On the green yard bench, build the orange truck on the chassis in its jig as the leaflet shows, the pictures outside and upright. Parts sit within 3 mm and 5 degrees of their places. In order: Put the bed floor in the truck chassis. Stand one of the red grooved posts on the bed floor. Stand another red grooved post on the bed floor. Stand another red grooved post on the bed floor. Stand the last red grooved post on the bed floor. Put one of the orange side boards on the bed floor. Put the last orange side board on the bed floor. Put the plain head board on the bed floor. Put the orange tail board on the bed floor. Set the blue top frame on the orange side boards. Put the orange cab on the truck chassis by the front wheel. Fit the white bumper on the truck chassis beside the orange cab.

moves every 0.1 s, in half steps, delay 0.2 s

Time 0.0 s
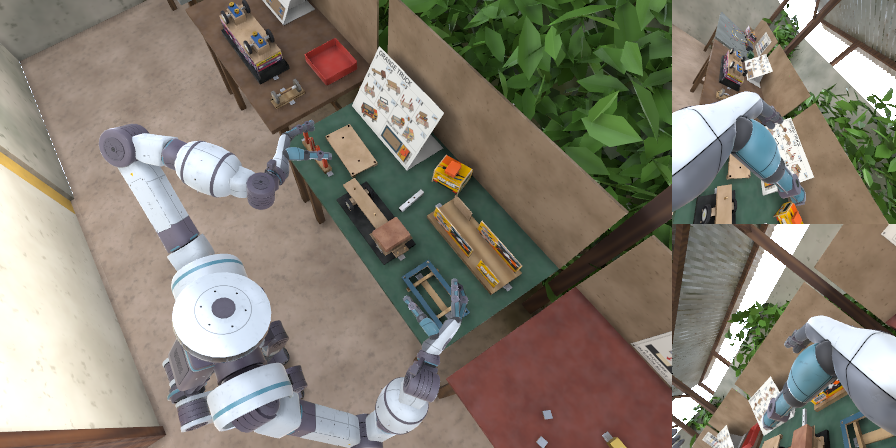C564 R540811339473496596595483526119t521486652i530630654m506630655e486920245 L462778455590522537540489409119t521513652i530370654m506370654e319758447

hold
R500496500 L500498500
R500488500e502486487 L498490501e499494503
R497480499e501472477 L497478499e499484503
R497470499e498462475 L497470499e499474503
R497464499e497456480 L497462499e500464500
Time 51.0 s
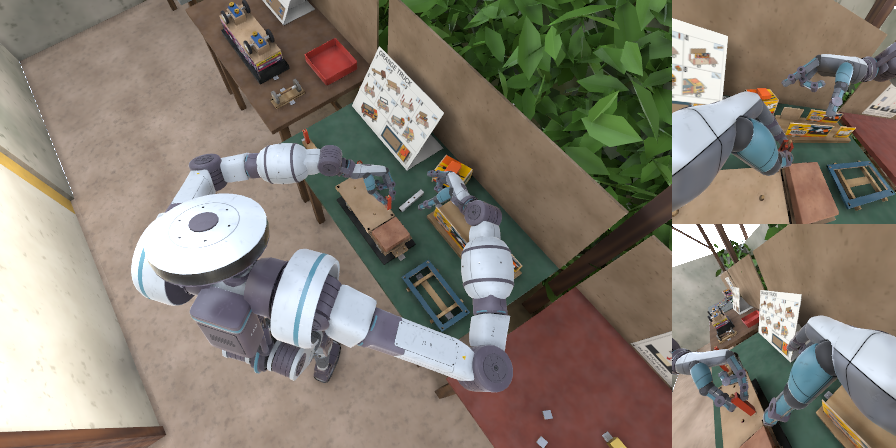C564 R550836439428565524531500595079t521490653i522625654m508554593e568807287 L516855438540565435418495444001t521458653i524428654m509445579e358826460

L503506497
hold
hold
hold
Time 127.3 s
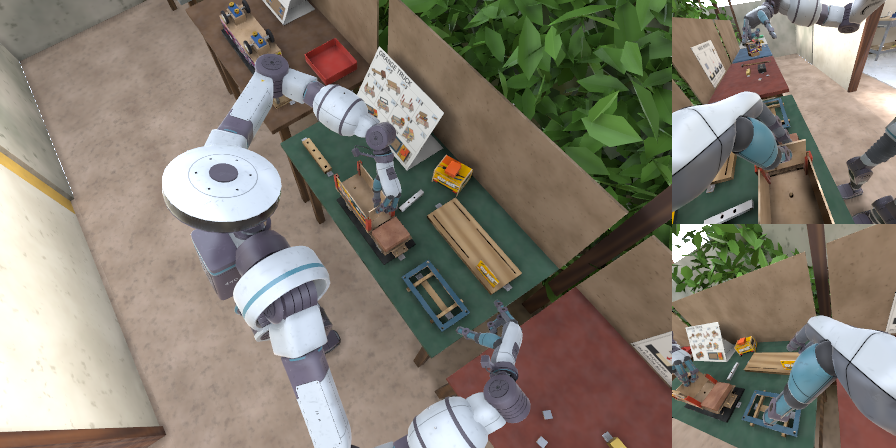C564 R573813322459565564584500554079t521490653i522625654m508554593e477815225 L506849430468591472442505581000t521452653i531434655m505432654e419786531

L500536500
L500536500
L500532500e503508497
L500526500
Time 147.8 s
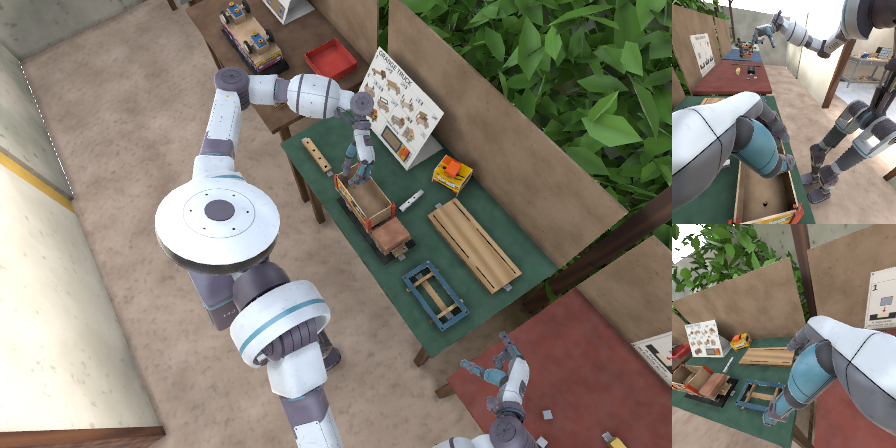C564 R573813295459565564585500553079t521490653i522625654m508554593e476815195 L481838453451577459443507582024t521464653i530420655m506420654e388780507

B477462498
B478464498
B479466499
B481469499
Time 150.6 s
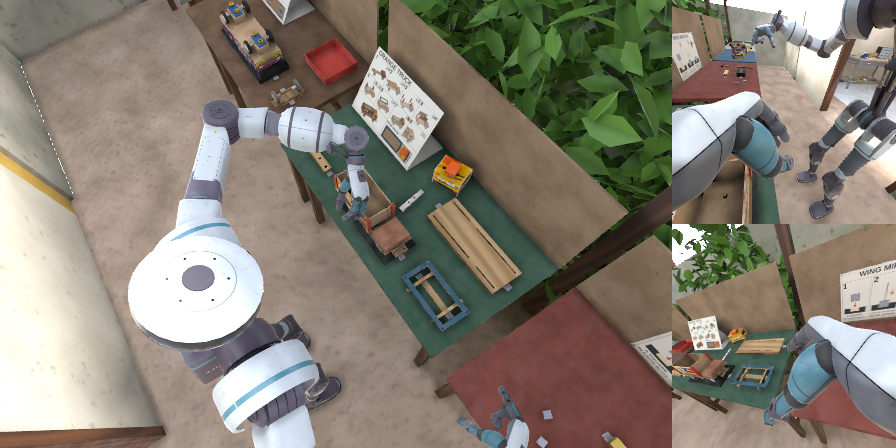C564 R564813270459565564585500553079t521490653i522625654m508554593e467815172 L471838428451577459443507582024t521464653i530420655m506420654e379780484

B500524501
B500518501
B500511501
hold
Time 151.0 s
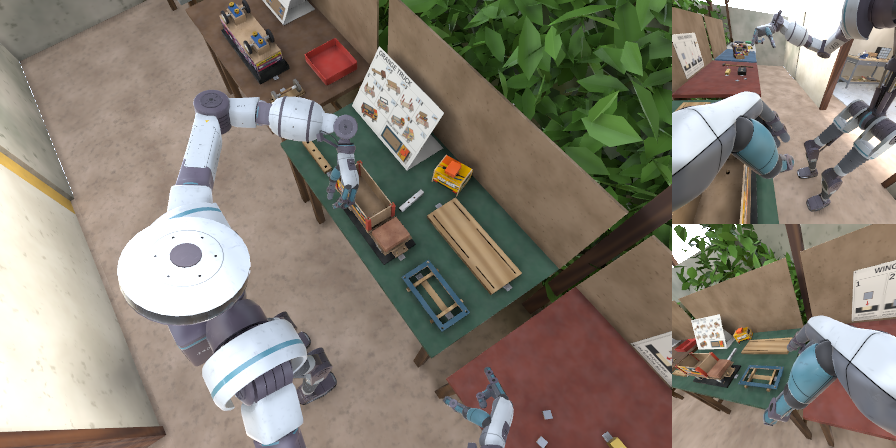C564 R558813279459565564584500554079t521490653i522625654m508554593e461815181 L465838437451577459443507582024t521464653i530420655m506420654e372780493

hold
hold
hold
hold
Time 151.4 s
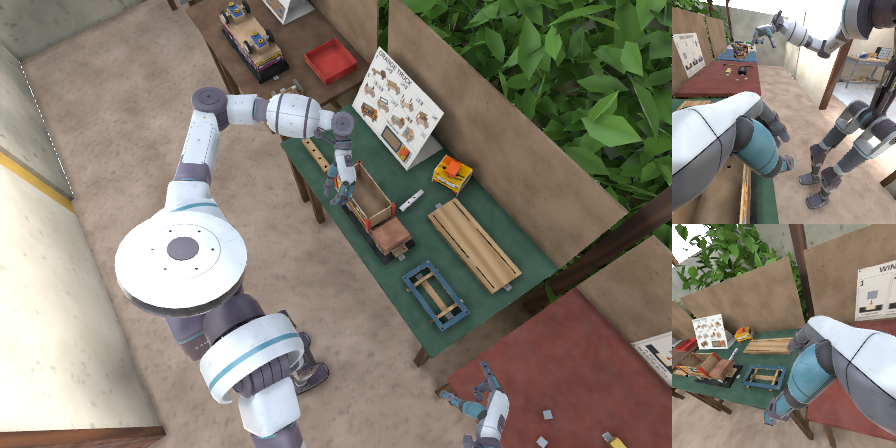C564 R558813280459565564584500554079t521490653i522625654m508554593e461815182 L464838438451577459443507582024t521464653i530420655m506420654e371780494

hold
hold
hold
hold
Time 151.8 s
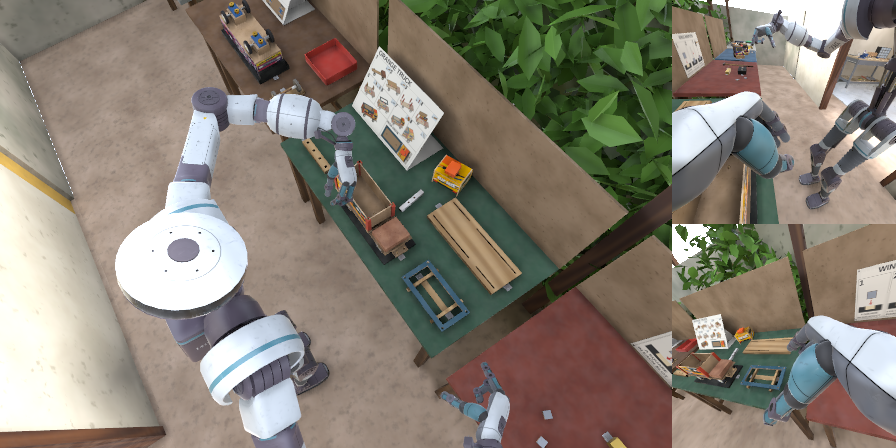C564 R558813280459565564584500554079t521490653i522625654m508554593e461815182 L464838438451577459443507582024t521464653i530420655m506420654e371780494

Li500499500
Lt500509502i499489502m500507494
Lt500525503i497471503m501522476
Lt500537501i494464500m502525456
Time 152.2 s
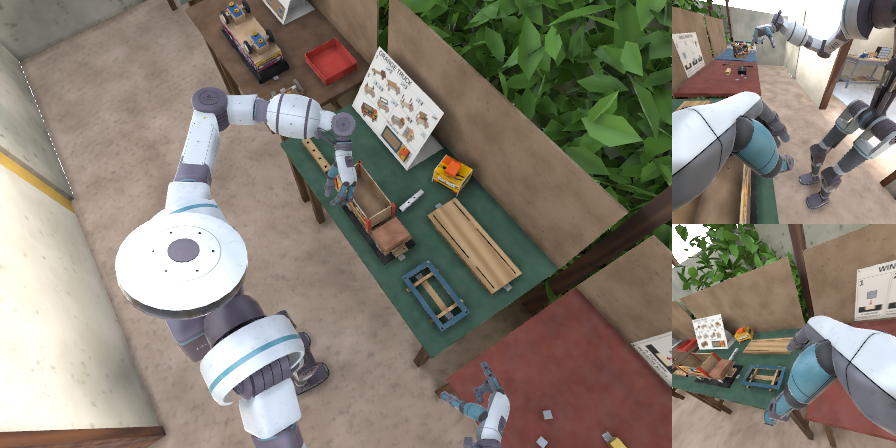C564 R558813280459565564584500554079t521490653i522625654m508554593e461815182 L465838438451577459443507582025t521465653i530419655m506420654e371780494

Lt500537497i493467496m502514452
Lt500525496i495479495m501503468
Lm501500486
Lt501504499m500500495
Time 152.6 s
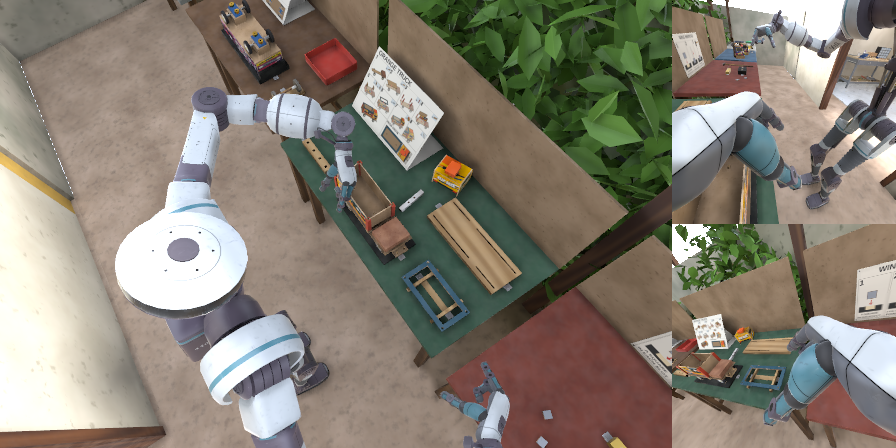C564 R558813280459565564584500554079t521490653i522625654m508554593e461815182 L464838438451577459443507582075t521506654i523376655m508446602e371780494

hold
R503502508t500504500i499497500 L503500495503500501500t500497501i500503501
R508506523t500508500i499494500 L513496483507498508500t500493501i500506502
R513518544495500497500t500510500i500492500 L528498465515494514500t500491501i500509502
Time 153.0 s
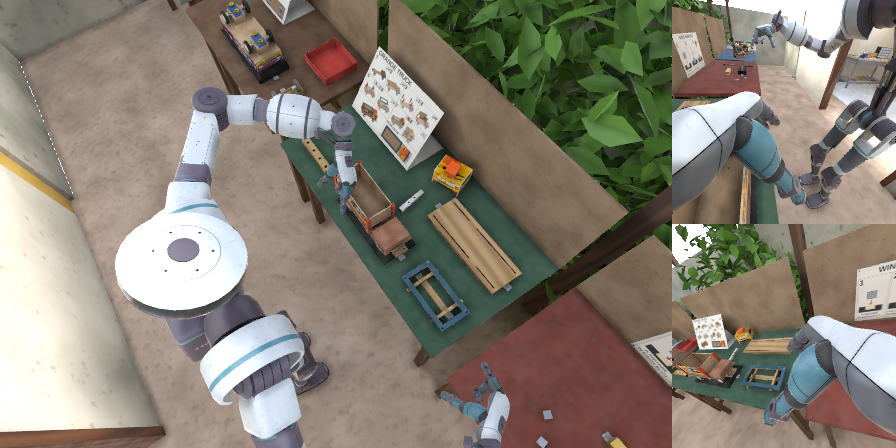C564 R558813281459565564584500554077t521491653i521624655m508554593e461815182 L465838437451577460443506582084t522513652i521371653m508446593e372780494

R517540568489500493500t500510500i500494499 L548508442524488515500t500490500i500510501
R519562587486500490500t500510500 L560520423530482513500t500490500i500510500e569488498
R516576598484502489500t500511500i500495499 L570528407528476509500t500490500i500509499e575488496
R515580601480502486500t500511500i500492499e568434502 L572532402527472504500t500490500i500509500e573492492
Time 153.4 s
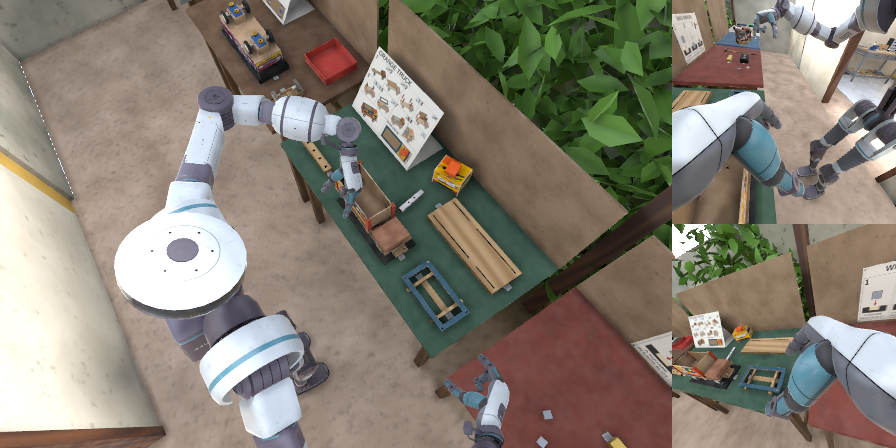C564 R561819291461569561584500554060t521503653i521613655m508554593e469810183 L471839429446577466438490578067t522501653i522383655m508446593e383779494

R514576599480502486500t500511500i500490500e580416507 L567534404520470497500t500489500i500509500e564500491
R514568590483502487500t500511500i500490500e589402512 L562530414513470494500t500489500i500510500e552500491
R509550564488502489500t500510500i500490500e567418511 L547524433506474492500t500490500i500511500
R505528539493502492500t500509500i500490500e544442511 L533516453504480492500t500490500i500511500
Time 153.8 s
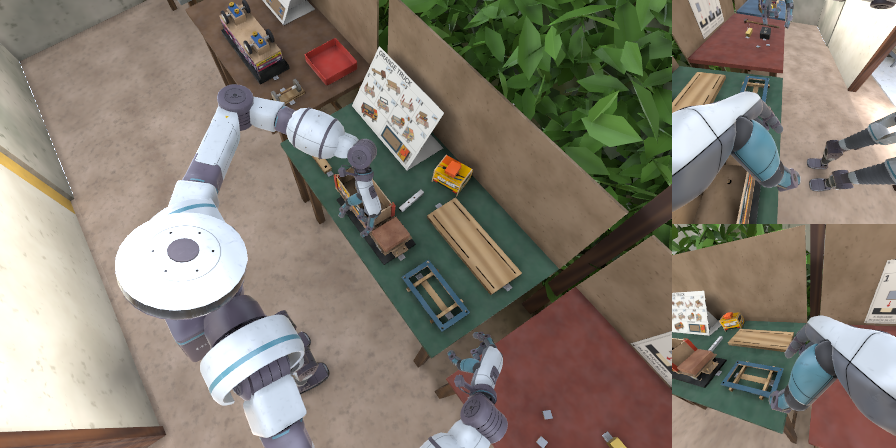C564 R565838313467581549584501554039t521518653i521601655m508554593e486792184 L487847407449581470424475560045t522486653i522397655m508446593e398778491

R501518523496502495500t500501500i500494500e530454509 L525514462502484493500t500491500i501511500
R501514521496500495500t501506499i501491499m500500499e529462511 L523512463502484493500t499492500i500505500
R503518520496500495500t500498500i500499500m500500501e523482511 L526514464500484494500t499498500i500504500
R504522524497500497500t500501500i500498500m500500501e516524516 L530518463500482494500t500497500
